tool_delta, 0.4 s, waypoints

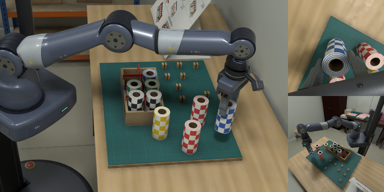R 300 836 985, 1 100 0, -62 0 -78, 49. Base. Camera 1861, 4 63 77, 100 -6 0

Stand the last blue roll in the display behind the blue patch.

R465501434500500500498 B500500500
